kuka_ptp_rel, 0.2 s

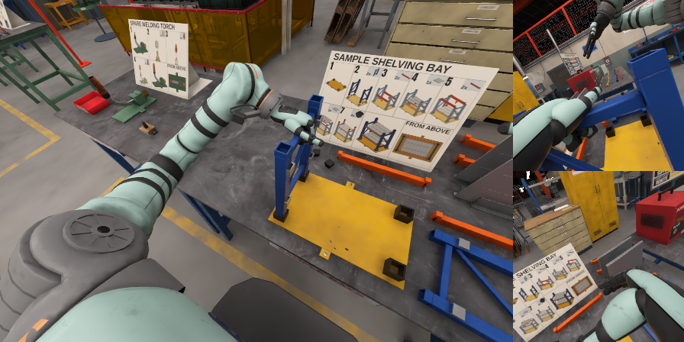R joints 104 79 -54 141 -140 107 -48, 451 -126 1123, 49 66 -57, 59 -73 -34, 81, tips 13 -10 103, 18 89 104, 3 90 105. L joints 45 47 -10 109 132 -96 15, 451 127 970, -25 -41 -88, -35 88 -32, 0, tips 54 -80 67, 18 -35 58, 4 -37 44. Torso joints 185. Base. Head 32 43. Camera 167 44 1294, 47 38 -80, 51 -85 -11

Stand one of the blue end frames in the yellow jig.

L: PTP_REL {A1 -0.36, A2 -0.15, A3 -0.02, A4 -0.04, A5 -0.21, A6 0.05, A7 -0.36}
